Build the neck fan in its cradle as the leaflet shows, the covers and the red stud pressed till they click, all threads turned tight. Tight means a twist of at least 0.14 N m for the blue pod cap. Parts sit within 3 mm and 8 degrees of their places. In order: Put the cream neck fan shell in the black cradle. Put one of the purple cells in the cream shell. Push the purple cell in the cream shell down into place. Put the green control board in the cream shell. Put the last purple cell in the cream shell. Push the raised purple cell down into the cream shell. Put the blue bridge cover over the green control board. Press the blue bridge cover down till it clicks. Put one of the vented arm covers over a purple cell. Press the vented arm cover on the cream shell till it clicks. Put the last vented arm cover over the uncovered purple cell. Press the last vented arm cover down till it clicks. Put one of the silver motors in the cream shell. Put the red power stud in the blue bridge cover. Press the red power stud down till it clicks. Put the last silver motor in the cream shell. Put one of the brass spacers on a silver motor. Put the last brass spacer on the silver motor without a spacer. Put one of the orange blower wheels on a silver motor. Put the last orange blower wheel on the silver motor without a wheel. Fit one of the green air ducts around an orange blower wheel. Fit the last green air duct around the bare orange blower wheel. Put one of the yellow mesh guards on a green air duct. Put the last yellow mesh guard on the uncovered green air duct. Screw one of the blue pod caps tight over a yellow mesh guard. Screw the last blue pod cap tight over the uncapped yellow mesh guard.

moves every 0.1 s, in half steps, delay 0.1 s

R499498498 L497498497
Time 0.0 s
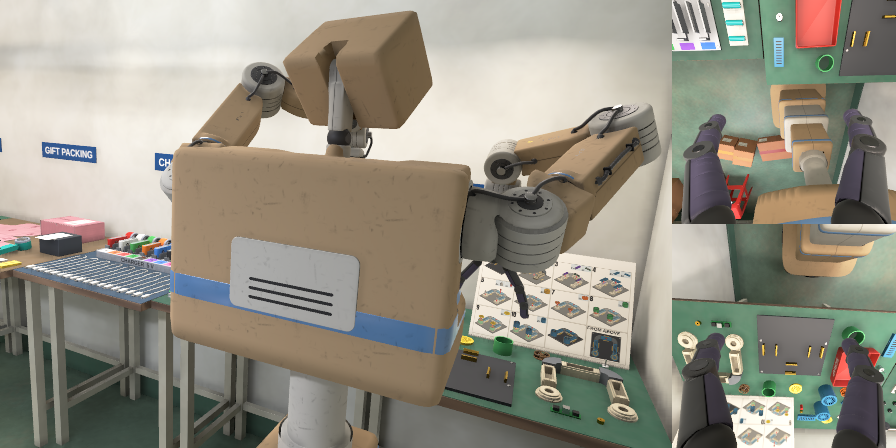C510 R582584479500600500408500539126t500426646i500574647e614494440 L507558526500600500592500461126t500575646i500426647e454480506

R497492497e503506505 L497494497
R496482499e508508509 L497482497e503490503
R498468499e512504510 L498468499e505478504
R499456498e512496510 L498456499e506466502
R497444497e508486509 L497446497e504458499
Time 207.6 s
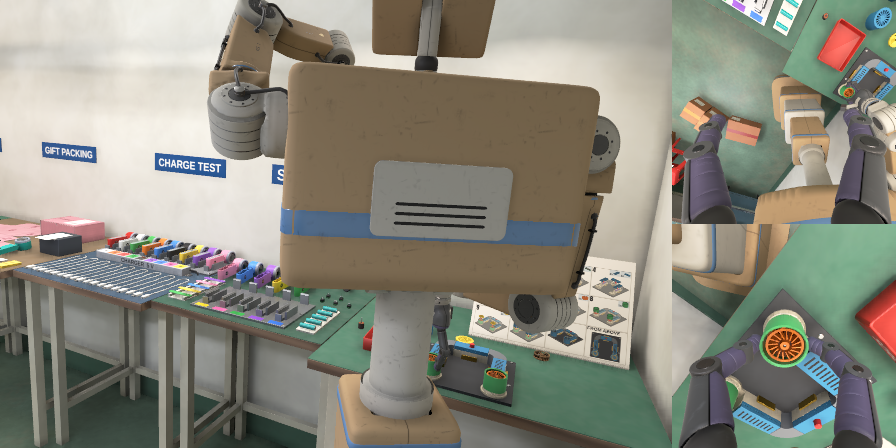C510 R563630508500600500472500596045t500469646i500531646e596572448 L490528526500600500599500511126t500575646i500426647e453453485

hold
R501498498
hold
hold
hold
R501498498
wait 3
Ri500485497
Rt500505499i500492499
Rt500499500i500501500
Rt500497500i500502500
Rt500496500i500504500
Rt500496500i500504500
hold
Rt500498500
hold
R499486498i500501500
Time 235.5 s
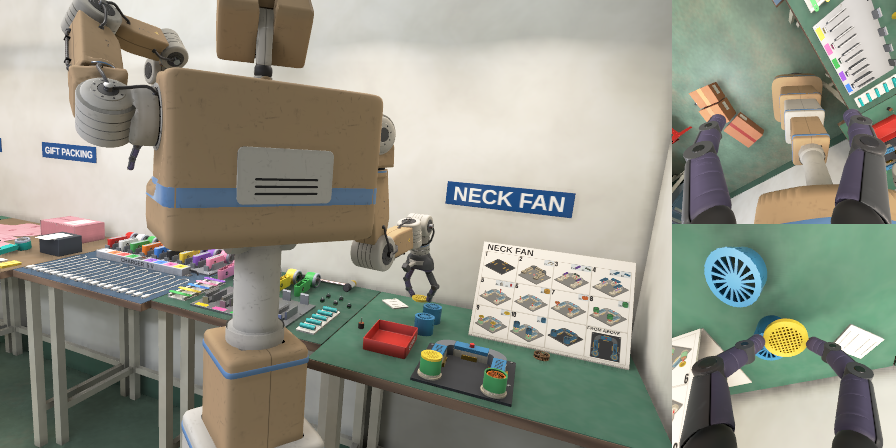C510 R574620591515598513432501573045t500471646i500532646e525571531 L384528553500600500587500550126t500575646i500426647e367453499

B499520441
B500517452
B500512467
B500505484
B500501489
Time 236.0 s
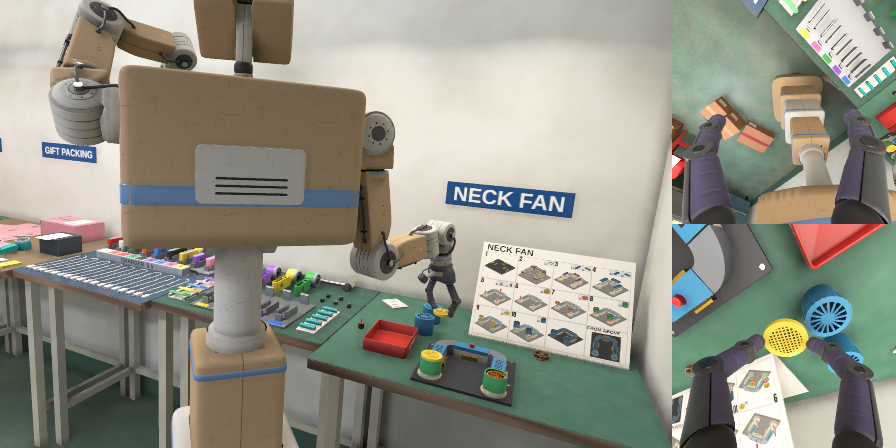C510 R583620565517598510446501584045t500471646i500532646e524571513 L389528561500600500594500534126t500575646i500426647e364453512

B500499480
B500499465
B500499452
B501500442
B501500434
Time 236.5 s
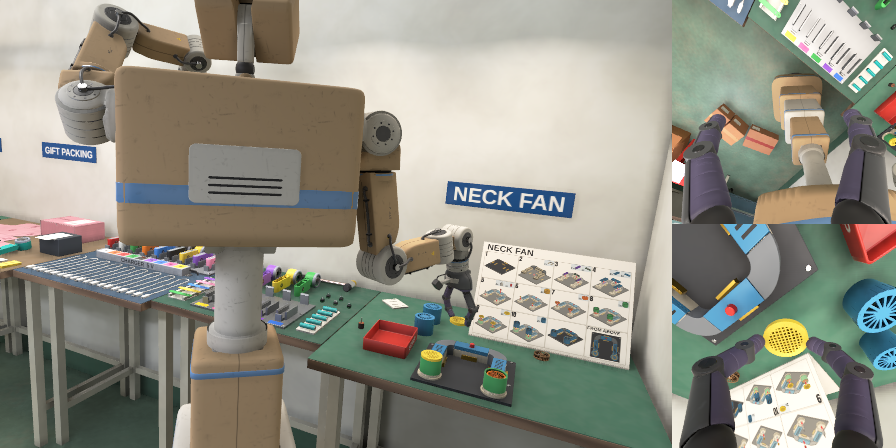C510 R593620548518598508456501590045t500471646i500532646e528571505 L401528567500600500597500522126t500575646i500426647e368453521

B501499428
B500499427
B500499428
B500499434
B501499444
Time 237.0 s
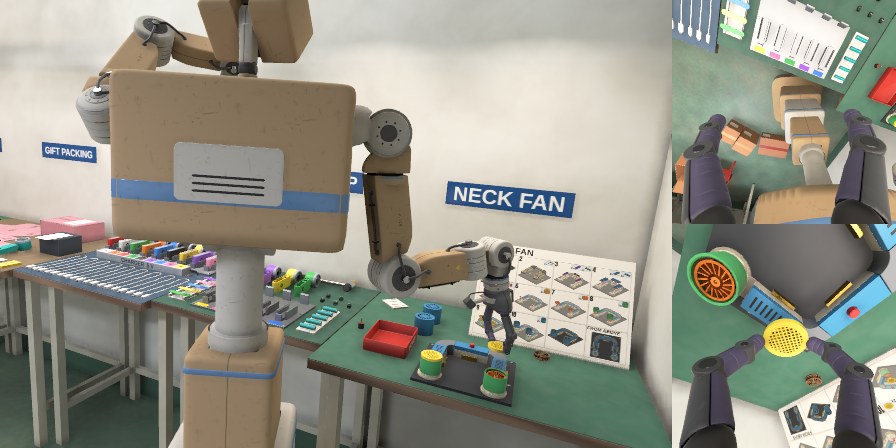C510 R607620509520598503481501598045t500471646i500532646e532571485 L426528578500600500600500496126t500575646i500426647e382453541

B501500456
B500500468
B500500483
hold
hold
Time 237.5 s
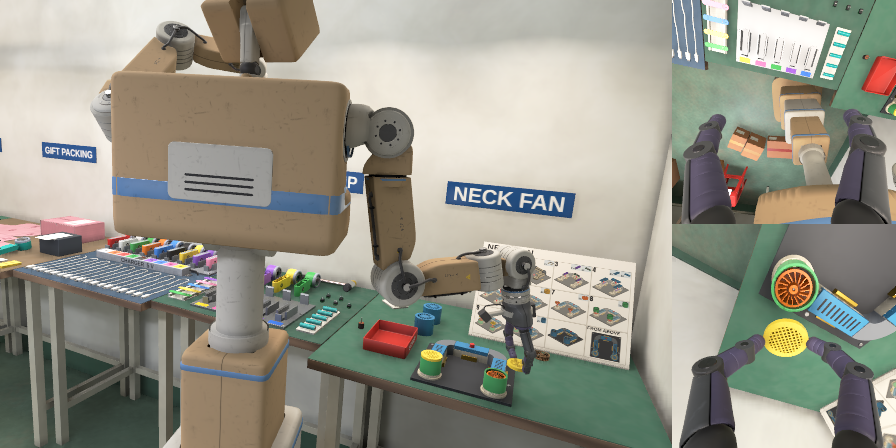C510 R609620490520598501493501600045t500471646i500532646e532571473 L438528581500600500599500484126t500575646i500426647e392453551

R494496498 B500500500
R479492500500498500500
R462492502500496500500
R449500504500496500500
R445510503500496500500
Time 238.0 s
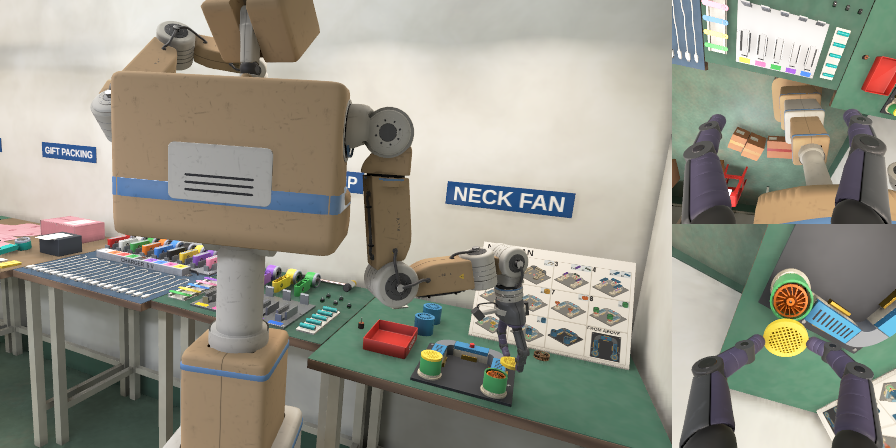C510 R604619491520598501491501600045t500471646i500532646e529572472 L438528581500600500599500484126t500575646i500426647e392453551

R462518502t500509497i500488498
R482520499500498500500
R494514500
hold
hold
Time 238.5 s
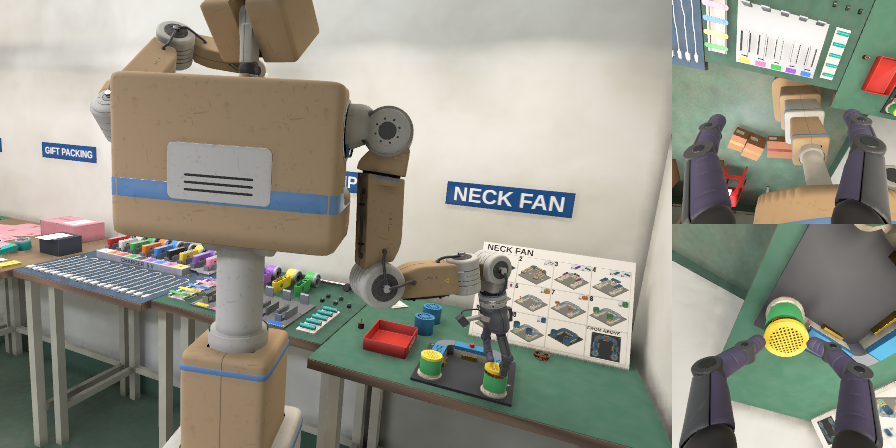C510 R597624492520598501489501599045t500471645i500533646e521572469 L438528581500600500599500484126t500575646i500426647e392453551

hold
R497498495
R498502493
R497508495
R499510498
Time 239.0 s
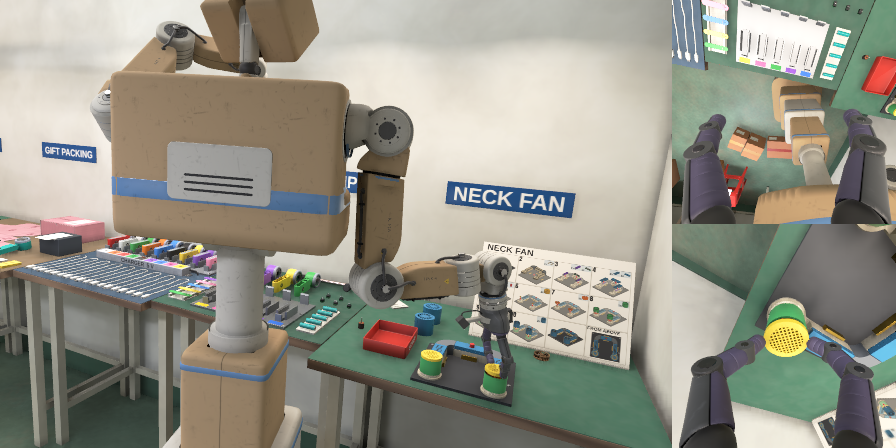C510 R597625491520598501489501599045t500472645i500533646e521572469 L438528581500600500599500484126t500575646i500426647e392453551

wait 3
Rt500506499i500490499
Rt500502500i500497500
Rt500499500i500501500
Rt500497500i500503500
Rt500496500i500504500
hold
Rt500495500i500501500
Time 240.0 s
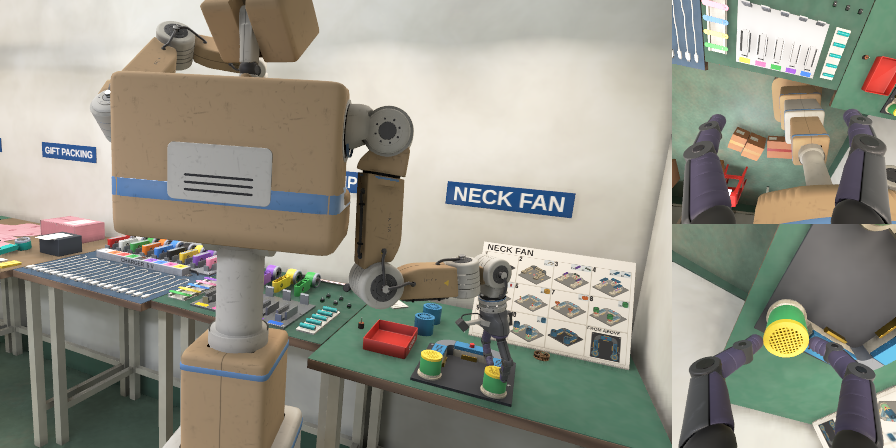C510 R597626491520598501489501599052t500468646i500536647e521572469 L438528581500600500599500484126t500575646i500426647e392453551

hold
R496494499t500492500i500504500
R495476505i500505500
R493460519502500501500
R485464552501500504500t500498500
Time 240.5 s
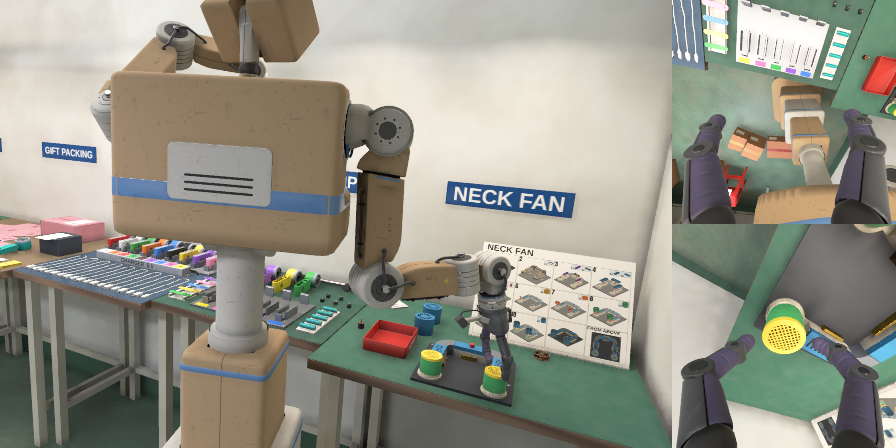C510 R597623492520598501489501599065t500459646i500540647e521572469 L438528581500600500599500484126t500575646i500426647e392453551

R474480584500500506500
R467492601500500508500
R465496609500500508500
R464496611500500508500
R464496611500500508500
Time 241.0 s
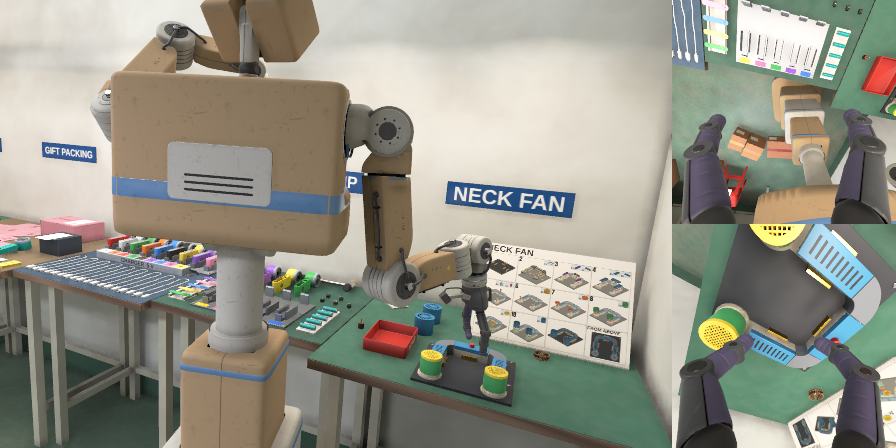C510 R590620516514599500490501599067t500458646i500542647e529572471 L438528581500600500599500484126t500575646i500426647e392453551

R464498611502498509500
R467496609502498509500
R466496611502500509500
R468496607500500508500
R466496607500500506500
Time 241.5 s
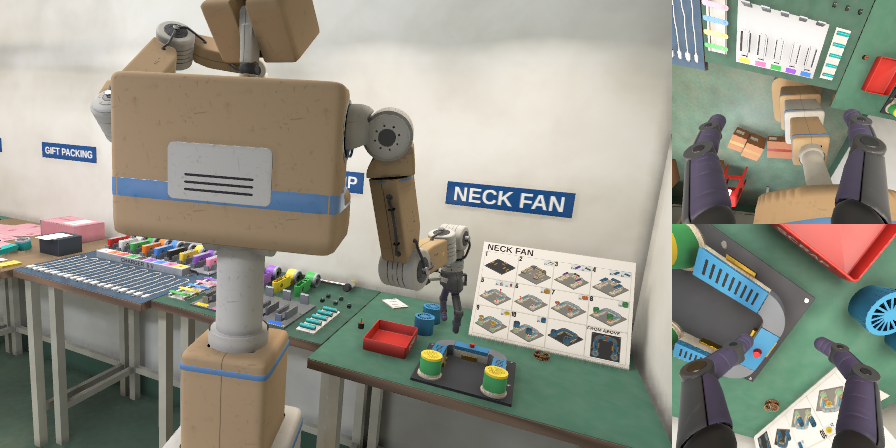C510 R582620546507600500489501599067t500458646i500542647e538569488 L438528581500600500599500484126t500575646i500426647e392453551

R466496605502500507500
R467498603502500507500
R471502596502500507500
R480512565501500504500
R486522534501500502500
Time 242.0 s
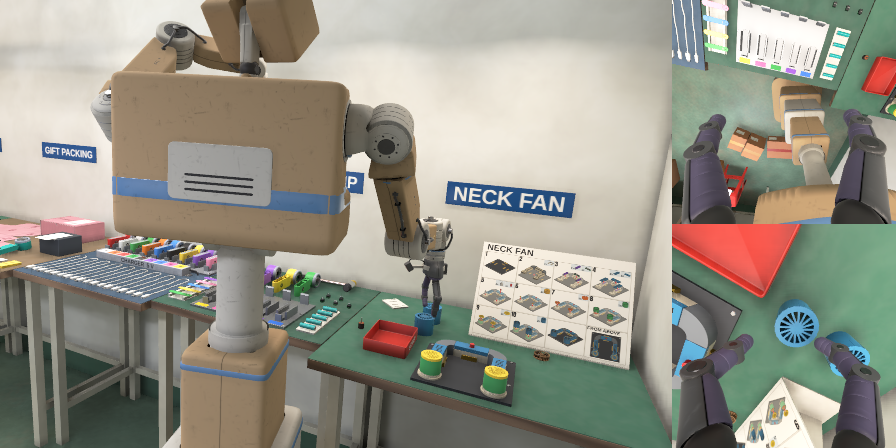C510 R574621571501600499489501599067t500458646i500542647e542558511 L438528581500600500599500484126t500575646i500426647e392452551

R493516510
hold
R497496497502500501500
hold
R497500497
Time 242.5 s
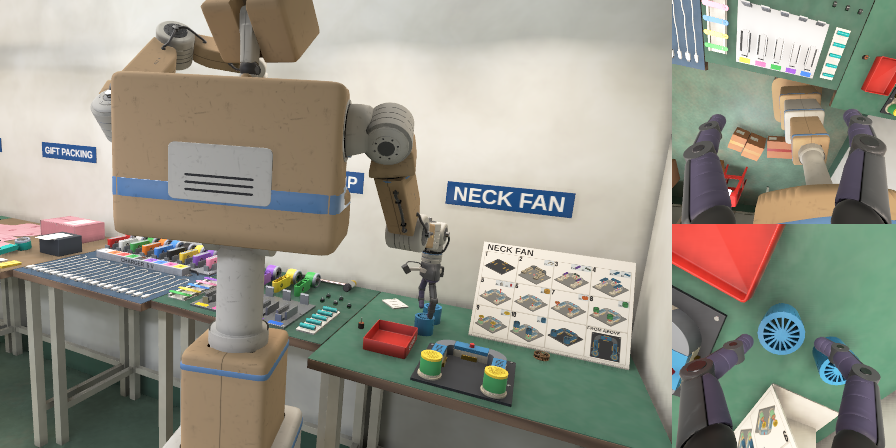C510 R573624576500600499489501599067t500458646i500542647e543554516 L438528581500600500599500484126t500575646i500426647e391452551

R497512495
R496524493
R498526493
R497522495
R499510498
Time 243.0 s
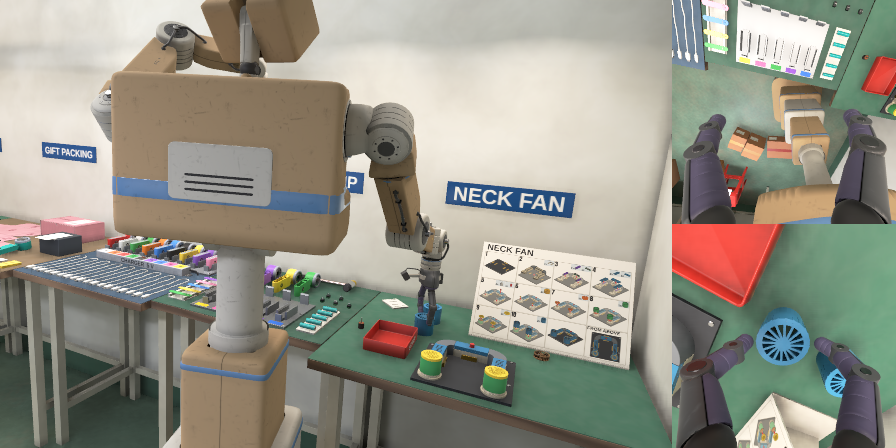C510 R573630576499600499489501599067t500458646i500542647e543554516 L438528581500600500599500484126t500575646i500426647e392452551

hold
R497496497
Rt500505500i500495500
hold
Rt500505500i500495500
Rt500505500i500495500
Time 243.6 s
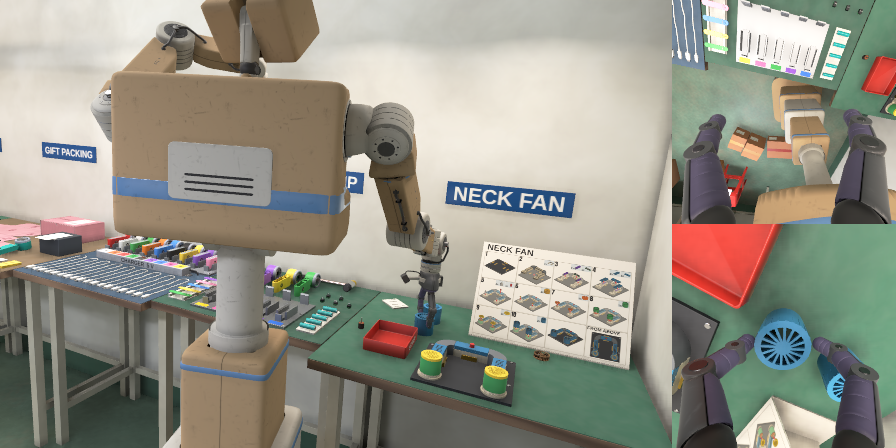C510 R573631576500600499489500599061t500461646i500539647e543553517 L438528581500600500599500484126t500575646i500426647e391452551

Rt500502500i500497500
Rt500506500i500491499
Rt500511498i500484497
Rt500514497i500480495
hold
Ri500481496
Rt500512498i500482497
Rt500511498i500484497
Ri500485497
Rt500510498
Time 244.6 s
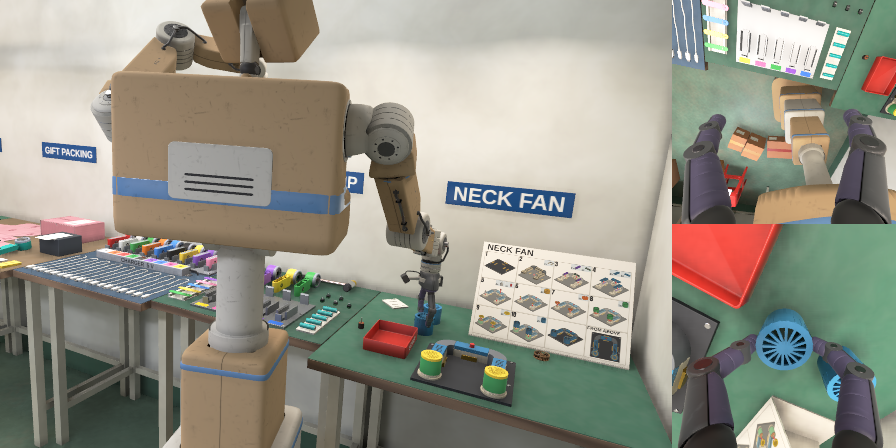C510 R573631576500600500489500599052t500466646i500534647e543553517 L438528581500600500599500484126t500575646i500426647e392452551

Rt500509498i500486497
R497494495
hold
R497494495
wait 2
R497484497
R500470494
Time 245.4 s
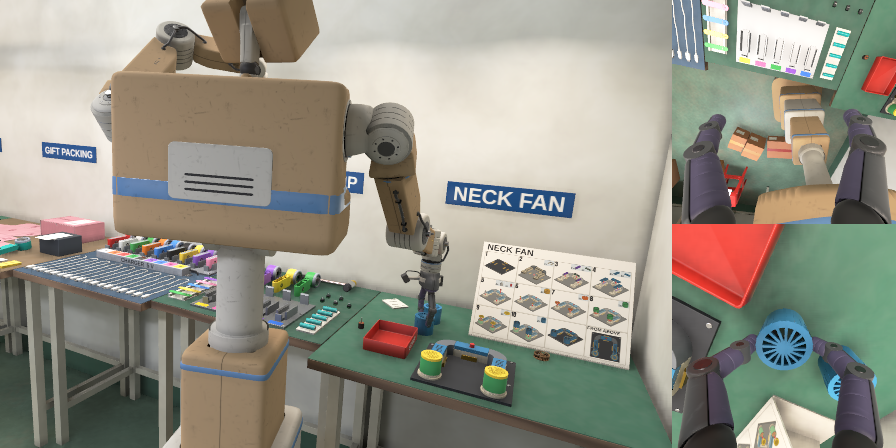C510 R573631575500600500489500599052t500466646i500534647e543554517 L438528581500600500599500484126t500575646i500426647e392452551

R507458475
R515454454
R526452430
R531454413501500498500
R532458401
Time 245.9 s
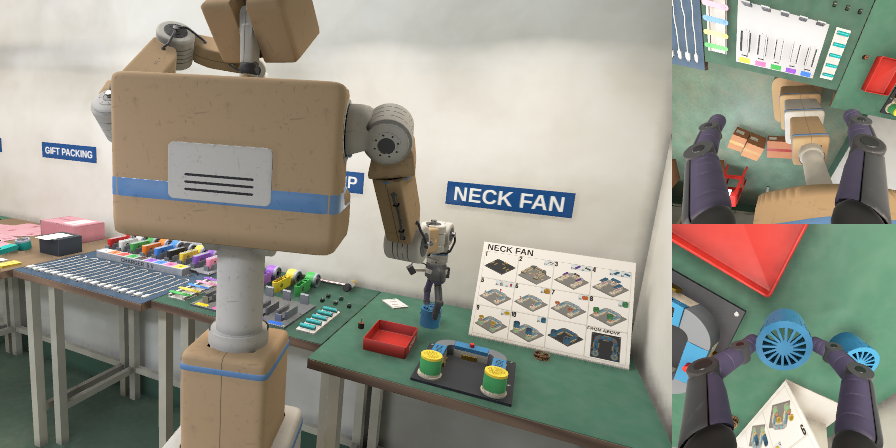C510 R575623569500600500489500599052t500466646i500534646e542560508 L438528581500600500599500484126t500575646i500426647e392452551

R531464397499500496500
R531470397
R532476395497500495500
R533482397497500495500
R534484395499500496500
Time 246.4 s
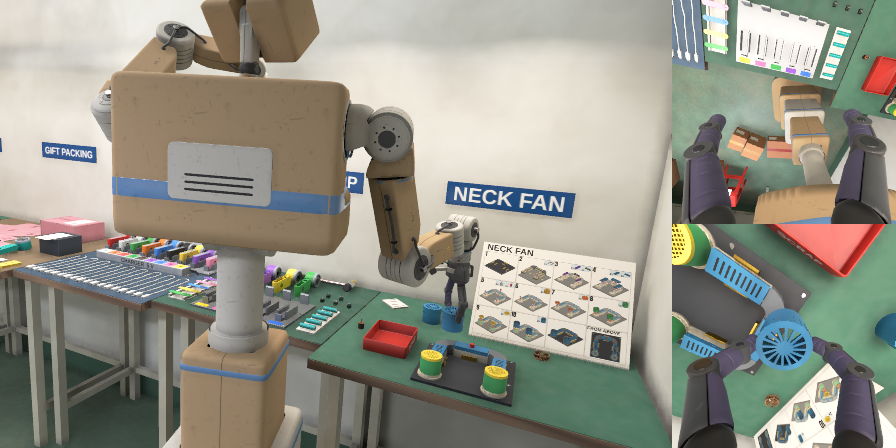C510 R585613540503600501489500599052t500466646i500534646e538568491 L438528581500600500599500484126t500575646i500426647e392453551

R534488395499498496500
R534492395499498496500
R532494395499500496500e490506462
R528496394e493504467
R521496396497500503500
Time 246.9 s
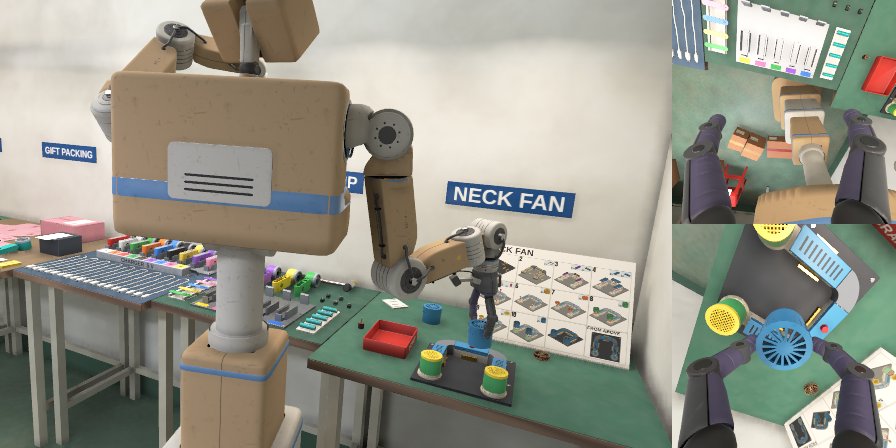C510 R594611512507600501489499599052t500466646i500534646e533571479 L438528581500600500599500484126t500575646i500426647e392453551

R512500406497500510500
R503512432497502512500
R498520464498502508500
R496514484
R495504495499500502500
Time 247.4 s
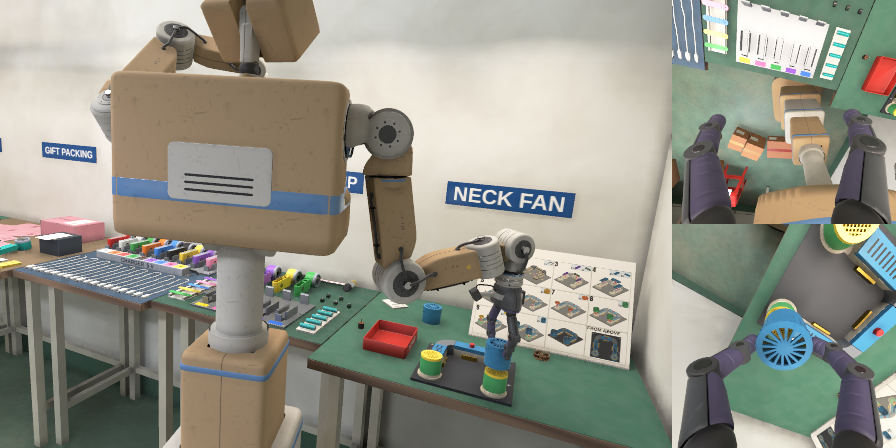C510 R598613492500600500489500599052t500466646i500534646e533571477 L438528581500600500599500484126t500575646i500426647e392453551

hold
R499496498498500499500
hold
hold
R498496499
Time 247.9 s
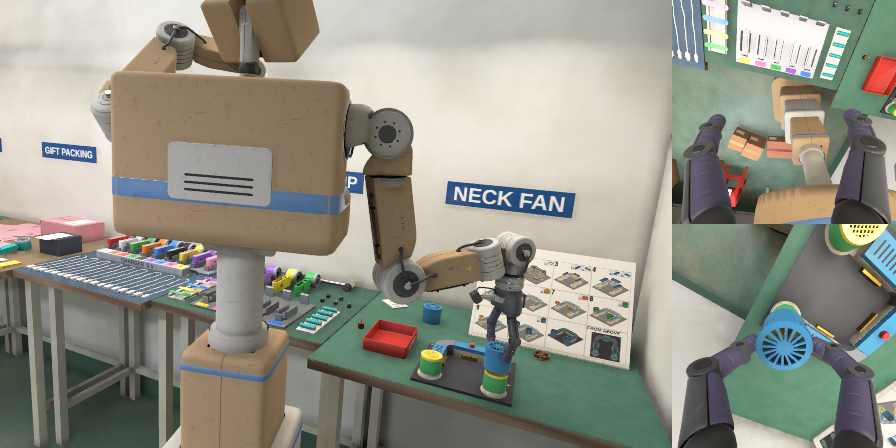C510 R597614491499600499489501599052t500466646i500534646e533571476 L438528581500600500599500484126t500575646i500426647e392453551

hold
R498498501
hold
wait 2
R499510498
R499522498502500501500
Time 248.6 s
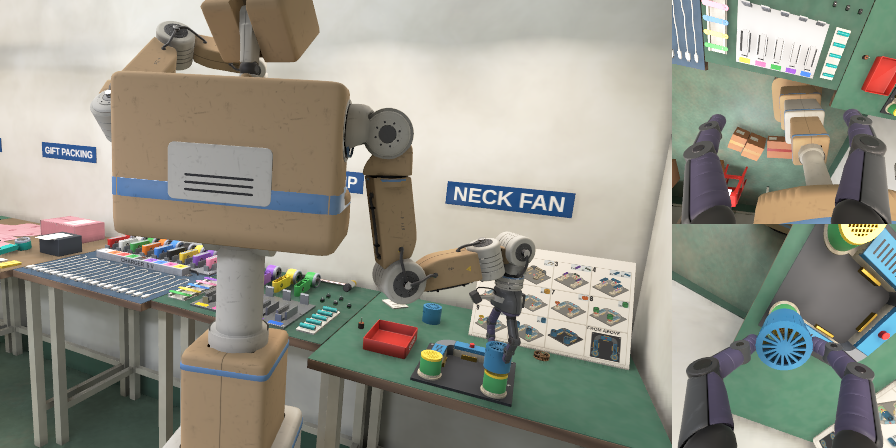C510 R597614492500600499489501599052t500466646i500534646e533571476 L438528581500600500599500484126t500575646i500426647e392453551

R499528498
R498530499
R496530499
R496528499
R497526497
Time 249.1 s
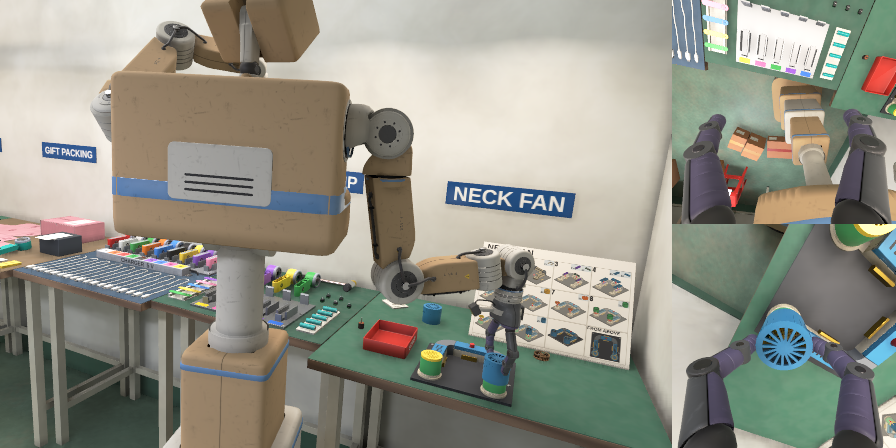C510 R597622492499600500489500599052t500466646i500534646e532571476 L438528581500600500599500484126t500575646i500426647e392453551

R499522498
R499512498
hold
hold
R498498499500532500500
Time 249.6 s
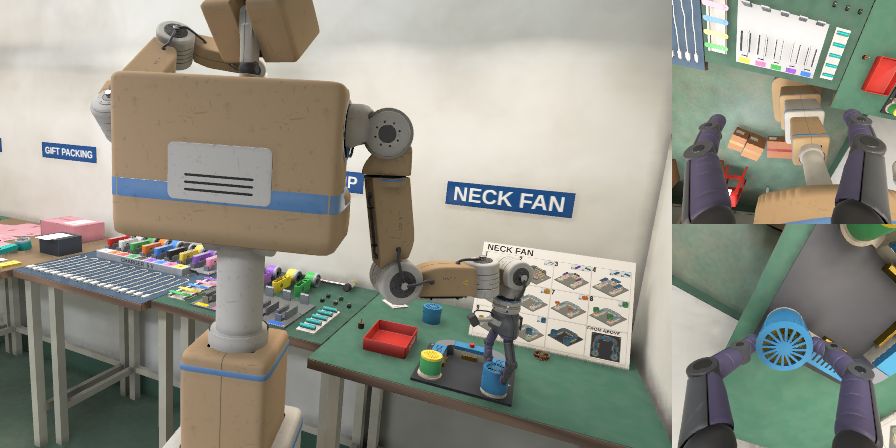C510 R597628492499600500489500599052t500466646i500534646e532571476 L438528581500600500599500484126t500575646i500426647e392453551

R498498499500566500500
R498498499500590500500
R498498499498604499500t500511498i500485497
R499498498498612499500t500512498
R499498498501610498500i500484497
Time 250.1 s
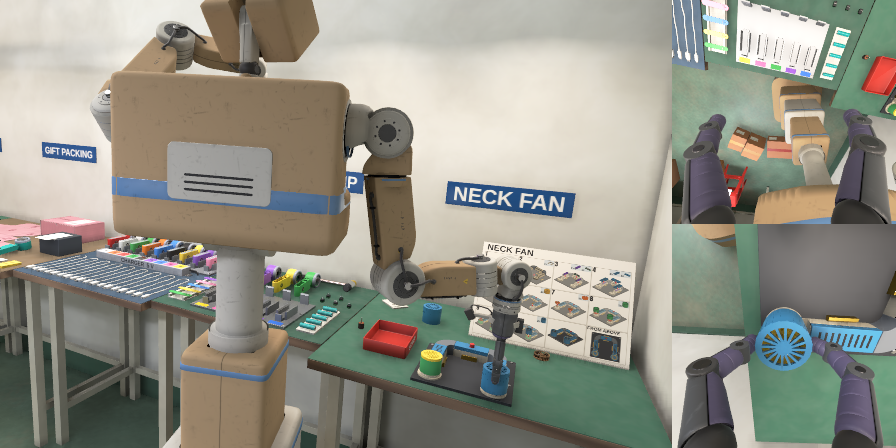C510 R597628492499600500539501592052t500465646i500534646e533571474 L438528581500600500599500484126t500575646i500426647e392453551

R498498499501612498500
R498498499500614500500t500511498i500485497
R498498499500614500500
R498498499498610499500
R498498499498610499500
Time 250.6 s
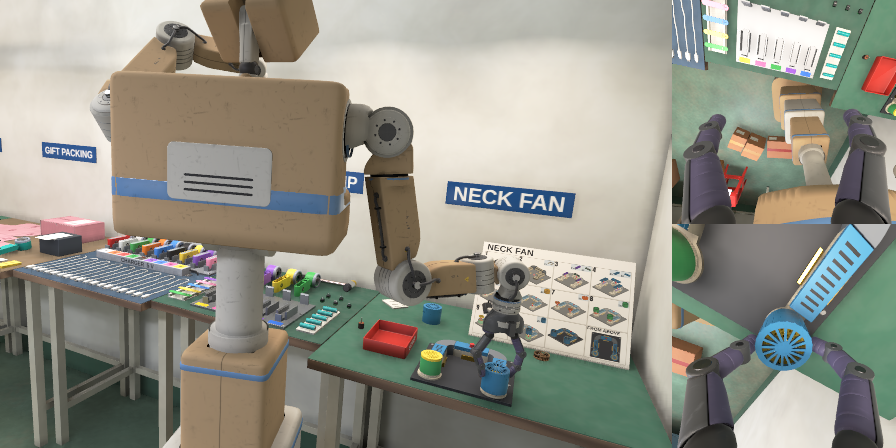C510 R597628492499600500600501504052t500465646i500534646e535571472 L438528581500600500599500484126t500575646i500426647e392453551

R498498499500612500500
R498498499501612498500
R498498499500612500500
R499498498500610500500
R499498498498610499500
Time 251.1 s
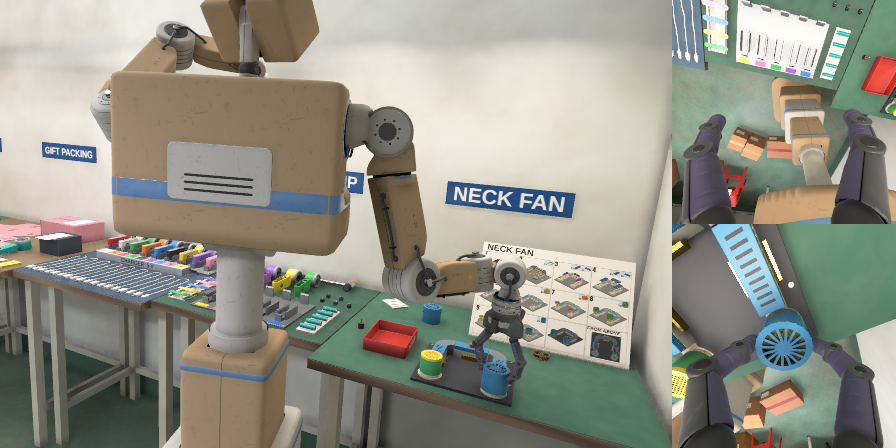C510 R597628492499600500554500416052t500466646i500534646e540570471 L438528581500600500599500484126t500575646i500426647e392453551

R499498498498612499500e513496499
R499498498498610499500e501500502
R499498498500614500500e499500504
R499498498500614500500e501500504
R499498498498612499500e501500502
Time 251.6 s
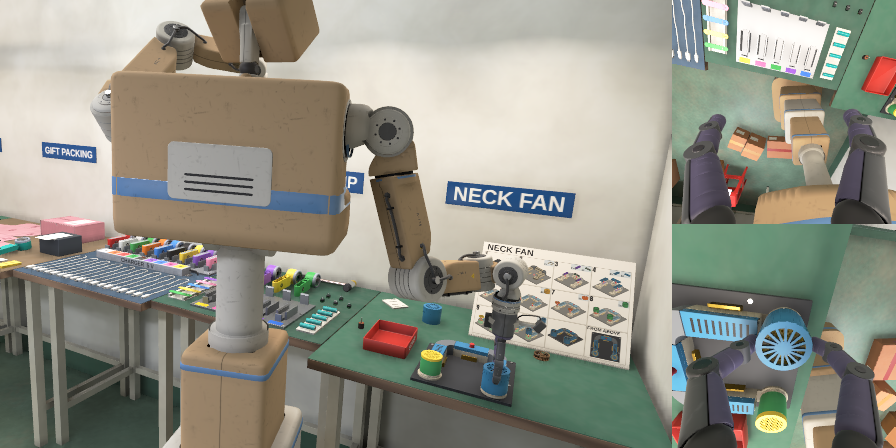C510 R597628492499600500457500410052t500466646i500534646e542569471 L438528581500600500599500484126t500575646i500426647e392453551

R499498498498612499500e501500502
R499498498500612500500e501500502
R499498498500612500500e506498502
R499498498498600499500
R497498497498582499500t500508499i500489498e508496502
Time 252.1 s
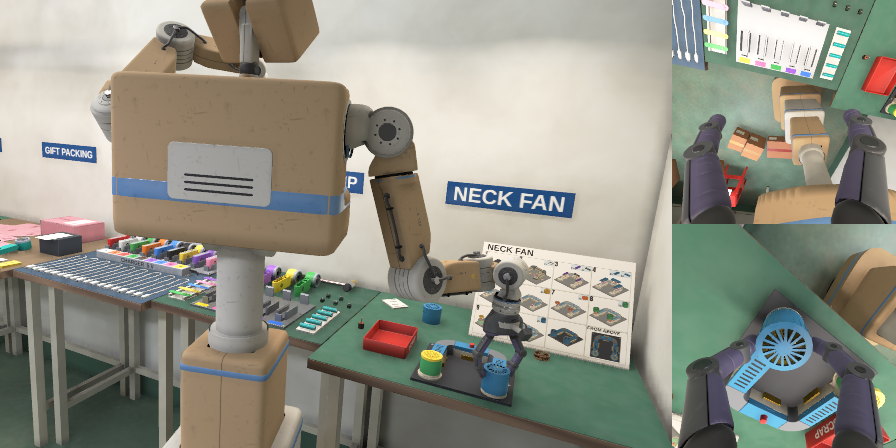C510 R597628492500600500401500489052t500466646i500534646e542569471 L438528581500600500599500484126t500575646i500426647e392453551

R497496497500546500500t500503500i500496500
R499496498500516500500t500499500i500501500
R499498498t500497500i500503500
Rt500495500i500505500
Rt500494500i500506500
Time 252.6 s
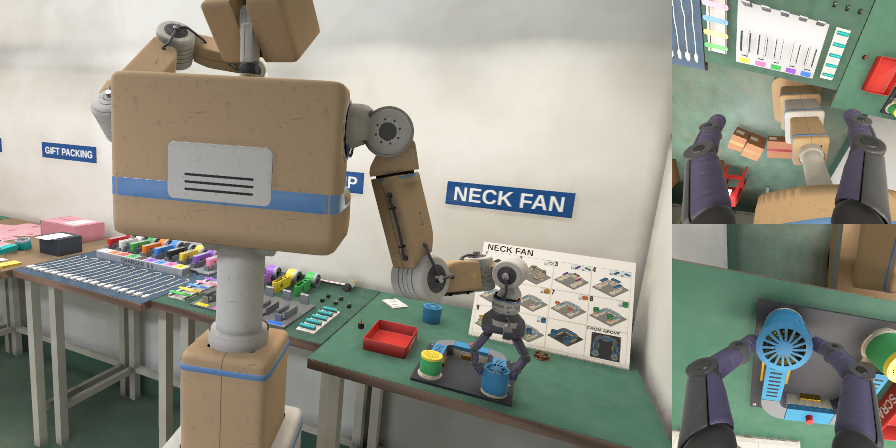C510 R597628492500600499404500528056t500464646i500536647e543569471 L438528581500600500599500484126t500575646i500426647e392452551

Rt500496500i500504500
hold
hold
hold
R498496499502466501500
R498496499502432501500
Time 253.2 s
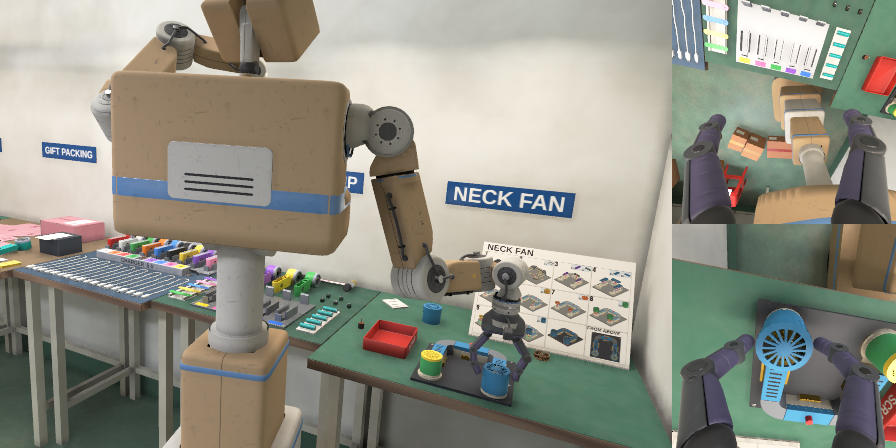C510 R597628492500600499404500528066t500459646i500541647e543569471 L438528581500600500599500484126t500575646i500426647e392453551

R496496499500406500500
R497498497500392500500
R499496498500384500500
R498496499502382501500
R498496499502384501500
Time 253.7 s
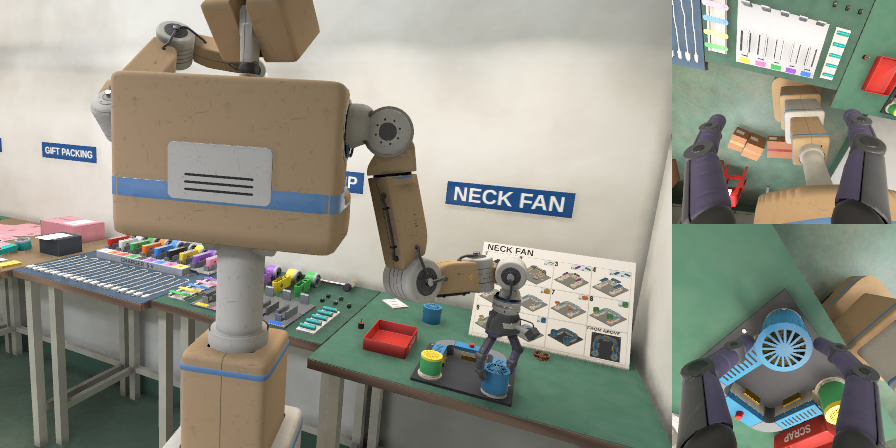C510 R597628492499600499416499445066t500459646i500541647e539570471 L438528581500600500599500484126t500575646i500426647e392453551

R496498499502386499500
R497498497502386499500
R497498497500384500500
R499496498500382500500
R498496499502386501500
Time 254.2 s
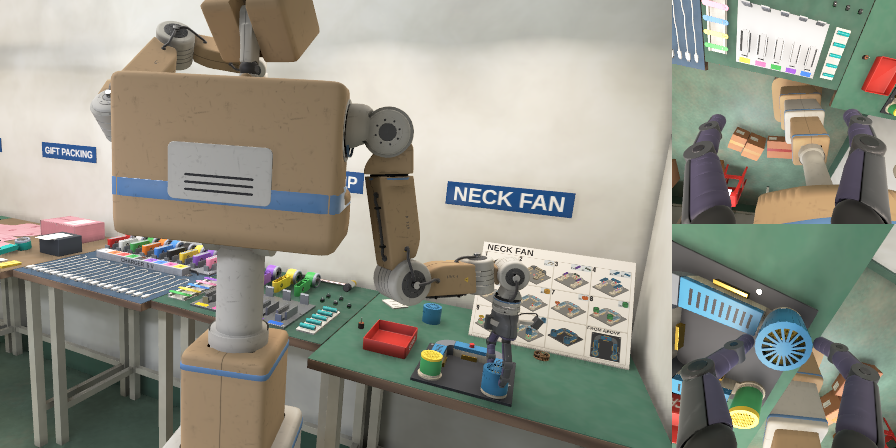C510 R597628492499600499508499400066t500459646i500541647e534571472 L438528581500600500599500484126t500575646i500426647e392453551

R498496499502384501500
R499496498502382501500
R499498498502382501500
R498498499502384501500
R498496499502384501500
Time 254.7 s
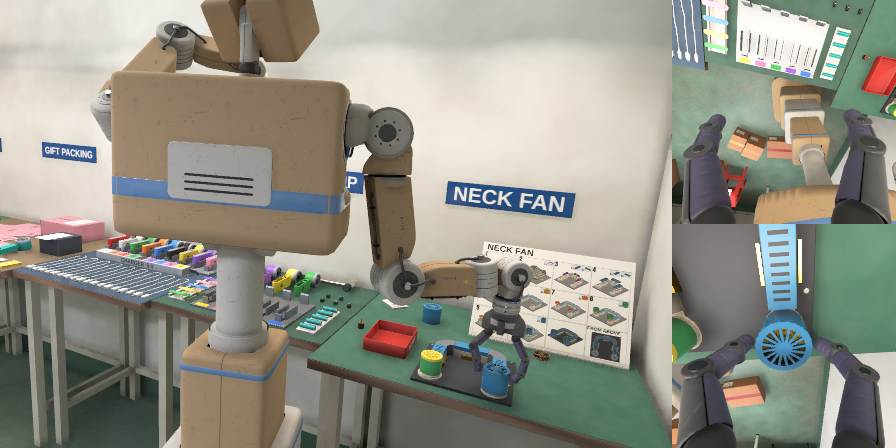C510 R597628492499600499591501459066t500459646i500541647e532571475 L438528581500600500599500484126t500575646i500426647e392453551

R498496499502384501500
R497498497500382500500
R497498497500382500500
R498496499502382501500
R498496499502384501500
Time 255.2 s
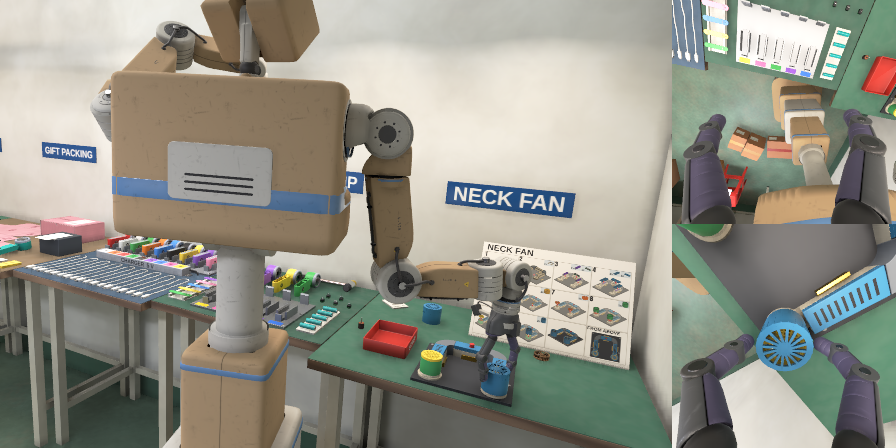C510 R597628492499600499585501552066t500459646i500541647e532571477 L438528581500600500599500484126t500575646i500426647e392453551

R499496498502384501500e515496519
R499496498500382500500
R498496499500384500500
R498496499500386500500
R499496498502386501500
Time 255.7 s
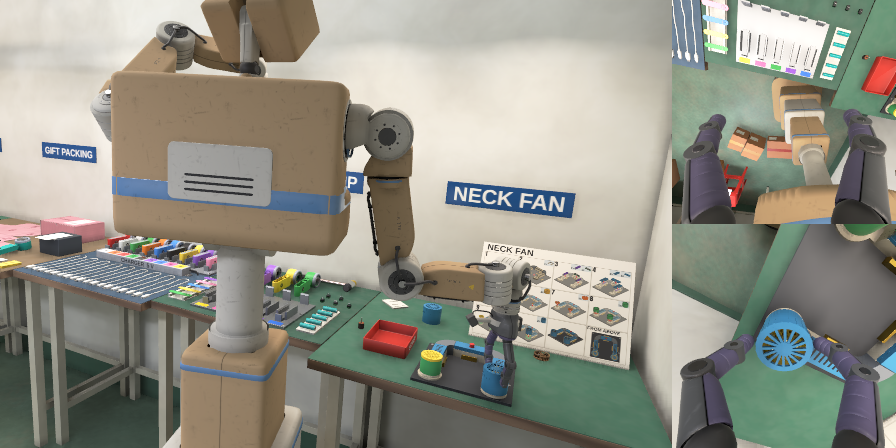C510 R597628492500600499483501599066t500459646i500541647e535570481 L438528581500600500599500484126t500575646i500426647e392453551

R499496498502382501500
R498498499500384500500
R498498499500382500500e512498503
R497496497500386500500e502500501
R497496497500388500500e498500499
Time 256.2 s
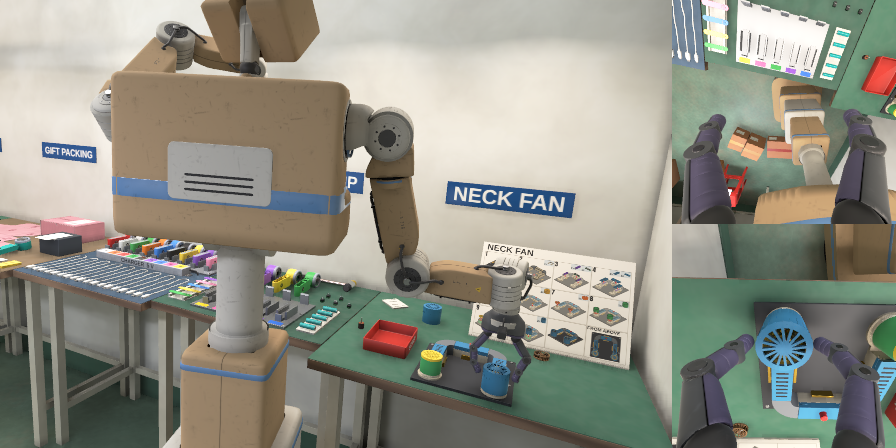C510 R598628492500600500409500542066t500459646i500541647e539569484 L438528581500600500599500484126t500575646i500426647e392453551

R496496499500400500500
R499496498500416500500t500505500i500495500e502500499
R499496498500450500500
Rt500505500i500495500
Rt500501500i500499500
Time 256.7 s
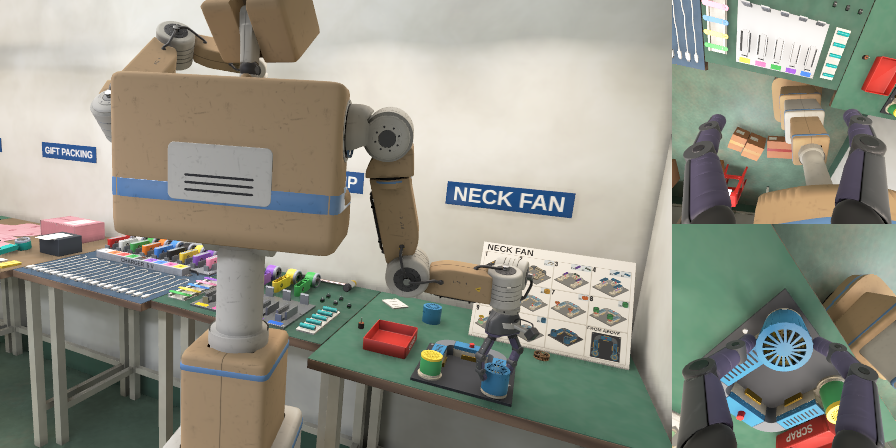C510 R597628492500600500411499454059t500462646i500538647e539569484 L438528581500600500599500484126t500575646i500426647e392453551

Rt500504499i500494499
Rt500509499i500487498
Rt500514498i500480496
Ri500481496
Rt500515497i500479495
Rt500513497i500481496
Rt500512498i500483497
Rt500511498i500485497
Rt500510498i500486497
hold
Rt500509499i500487498
hold
R497496497
hold
Ri500488498
Rt500509498i500489498
hold
R499496498500518500500t500508498
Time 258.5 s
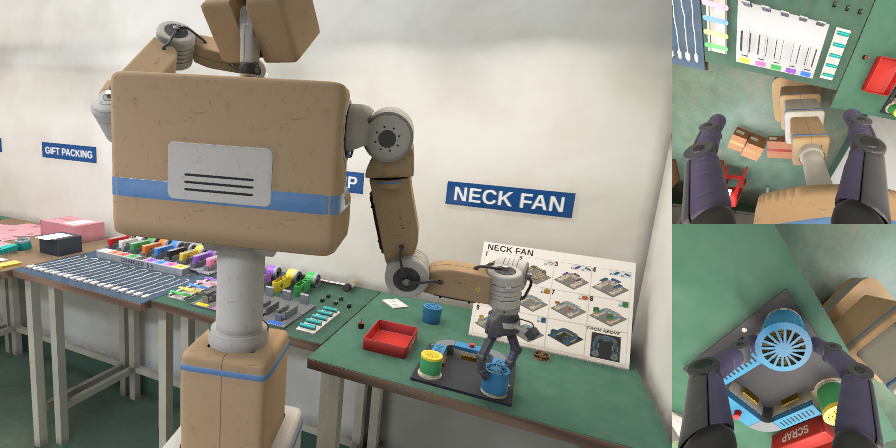C510 R597628492500600500412500453052t500465646i500534646e539569484 L438528581500600500599500484126t500575646i500426647e392453551

R499496498500550500500
R497496497500580500500t500509499i500488498
R497496497500602500500t500511498i500486497
R499498498500614500500
R499498498498618499500
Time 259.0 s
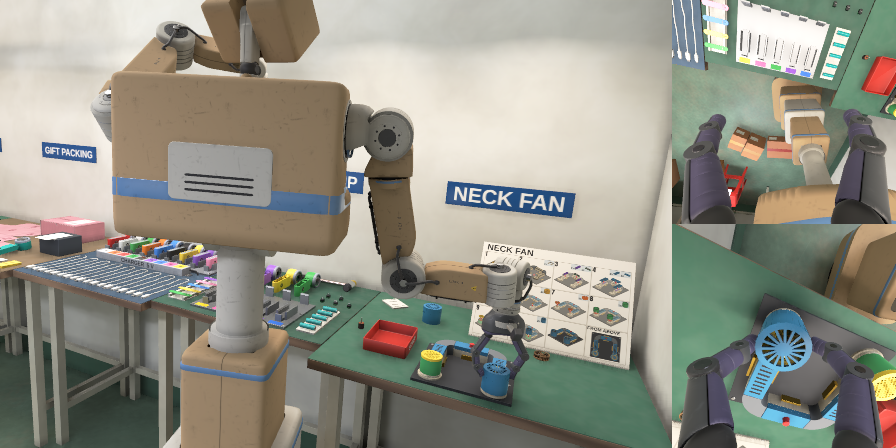C510 R597628492499600500400499504052t500465646i500534646e536570483 L438528581500600500599500484126t500575646i500426647e392453551

R499496498498618499500t500510498
R497496497501616498500
R496496499501618498500
R498496499500618500500
R499496498498616499500
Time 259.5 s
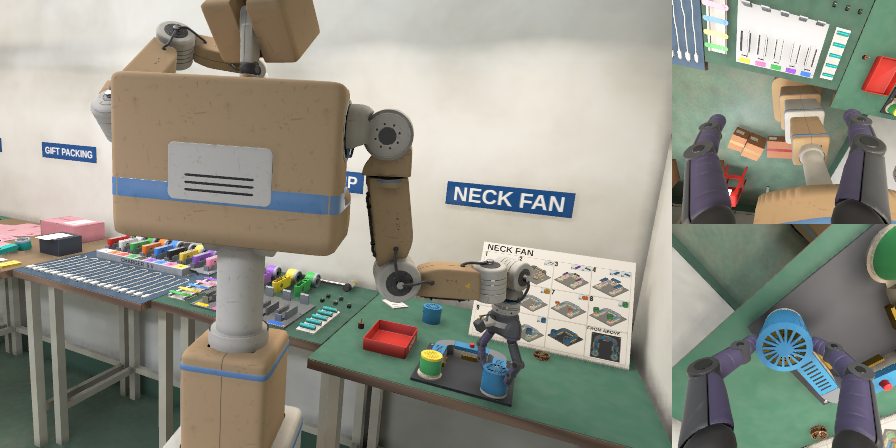C510 R597628492499600500466500594052t500466646i500534646e532571479 L438528581500600500599500484126t500575646i500426647e392453551

R499496498498618499500
R499496498498618499500
R499496498501616498500
R499496498501618498500
R499496498498616499500
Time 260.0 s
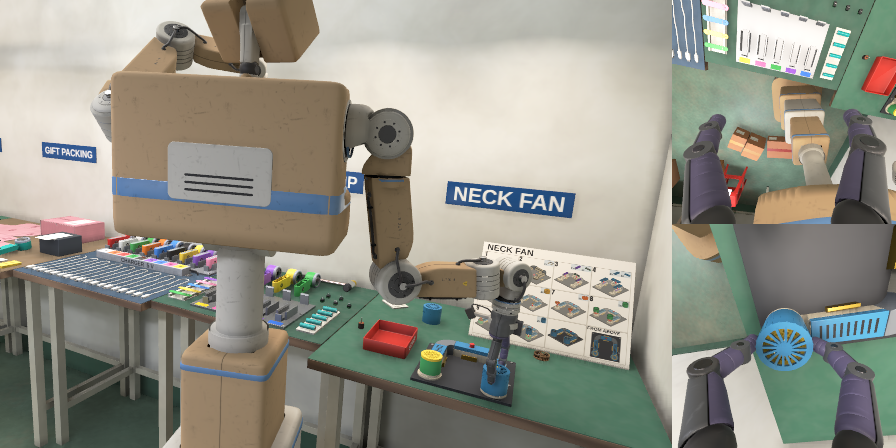C510 R597628492500600500567500574052t500466646i500534646e531571476 L438528581500600500599500484126t500575646i500426647e392453551

R499496498498616499500
R499496498500618500500
R499496498500614500500
R499496498500616500500
R499496498498616499500
